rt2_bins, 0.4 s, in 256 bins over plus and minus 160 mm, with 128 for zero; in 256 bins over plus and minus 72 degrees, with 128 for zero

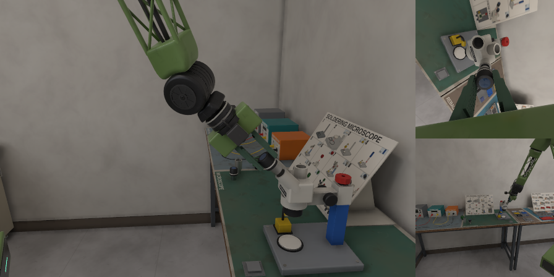R 724 -123 267, 62 -35 -71, 62 -35 71, 31. Base. Camera 307 -531 498, 51 81 -29, 84 -54 -2

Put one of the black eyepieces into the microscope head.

0 130 127 126 128 128 128 212 128 128 128
